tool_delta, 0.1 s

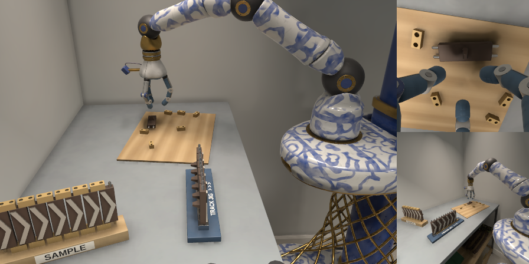R -153 433 1152, 1 100 -1, 46 0 89, 44, tips 0 -30 147, 26 15 146, -26 15 147. Base. Camera 1375, 0 43 90, 100 1 0

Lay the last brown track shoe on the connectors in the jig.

R529525512500501540499t500500500i500500500m500500500 B500500500
